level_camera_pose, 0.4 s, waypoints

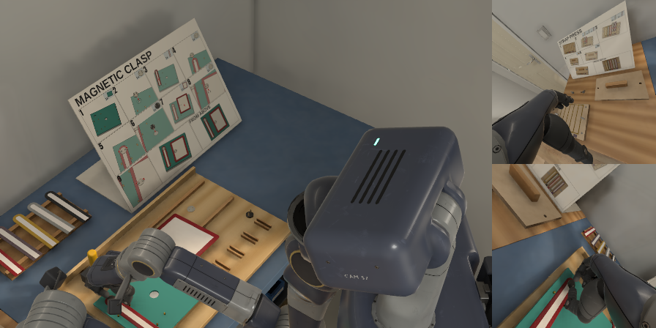R -266 1135 803, 5 99 11, -93 0 37, 5, tips 18 33 107, 18 61 108, 7 44 64, -10 42 57, -22 41 52. L -342 900 462, 0 100 0, 100 0 0, 96, tips 15 12 123, 21 -106 124, 4 -106 125, -13 -107 122, -28 -104 102. Base. Camera 1167, 0 69 73, 100 0 0
R433784451505599511407500537005t500500500i500500500m500500500r500500500l500500500 L415725365500600500600500500096t500500500i500500500m500500500r500500500l500500500 B500500500

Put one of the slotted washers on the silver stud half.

R433785451505599511407500537000t500504499i501497498
